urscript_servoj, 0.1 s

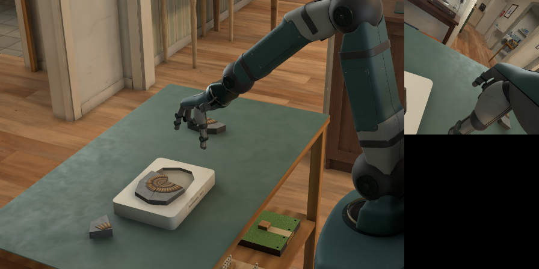R joints 18 9 124 2 9, 556 -140 79, 16 5 -99, 90 -43 12, 62, tips 15 -5 124, 15 99 125, 6 44 74. Torso joints 472. Base. Camera -98 1212 882, 37 -80 -47, -91 -41 -2
servoj([0.3147, 0.1594, 2.1679, 0.0405, 0.1625])
rq_move(91)
set_thumb([0.015, -0.005, 0.124])
set_index([0.015, 0.099, 0.125])
set_middle([0.006, 0.044, 0.074])
set_torso([0.472])
set_base([0.000, 0.000, 0.0000])

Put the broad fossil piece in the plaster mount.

servoj([0.4354, 0.2752, 2.0032, 0.1335, 0.0260])
rq_move(92)
set_middle([0.006, 0.043, 0.074])
